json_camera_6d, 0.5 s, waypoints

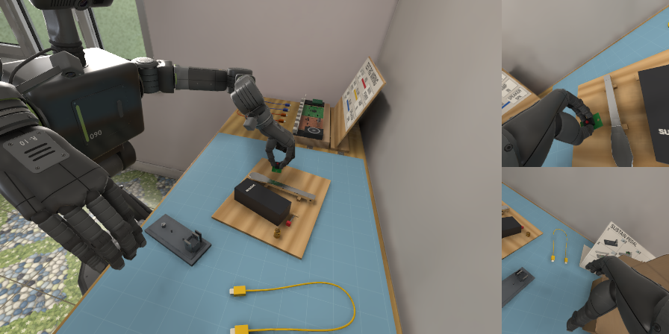R -196 77 307, -5 79 61, 91 29 -30, 96, tips 15 -12 123, 21 106 124, 4 106 125, -13 107 122, -28 104 102. L 84 -12 730, -5 80 60, -99 -10 5, 9, tips 15 -34 124, 23 -58 126, 7 -59 125, -10 -41 57, -22 -41 52. Base. Camera 495, 5 -79 -61
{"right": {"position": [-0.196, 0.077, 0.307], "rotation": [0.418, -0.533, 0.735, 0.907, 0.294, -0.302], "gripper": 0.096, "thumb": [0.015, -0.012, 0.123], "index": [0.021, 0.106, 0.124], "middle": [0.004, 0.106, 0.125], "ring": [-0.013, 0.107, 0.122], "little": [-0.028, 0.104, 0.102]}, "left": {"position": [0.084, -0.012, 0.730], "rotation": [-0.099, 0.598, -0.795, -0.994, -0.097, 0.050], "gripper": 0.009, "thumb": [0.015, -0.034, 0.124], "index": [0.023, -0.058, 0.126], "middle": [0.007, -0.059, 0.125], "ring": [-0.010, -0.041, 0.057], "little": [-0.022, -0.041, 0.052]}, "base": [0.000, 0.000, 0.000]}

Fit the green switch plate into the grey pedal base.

{"right": {"position": [-0.196, 0.078, 0.307], "rotation": [0.418, -0.532, 0.736, 0.907, 0.295, -0.302], "gripper": 0.096, "thumb": [0.015, -0.012, 0.123], "index": [0.021, 0.106, 0.124], "middle": [0.004, 0.106, 0.125], "ring": [-0.013, 0.107, 0.122], "little": [-0.028, 0.104, 0.102]}, "left": {"position": [-0.012, 0.024, 0.640], "rotation": [-0.767, 0.353, -0.535, -0.639, -0.486, 0.596], "gripper": 0.000, "thumb": [0.017, -0.049, 0.119], "index": [0.022, -0.049, 0.123], "middle": [0.006, -0.053, 0.122], "ring": [-0.010, -0.043, 0.056], "little": [-0.021, -0.041, 0.052]}, "base": [0.000, 0.000, 0.000]}
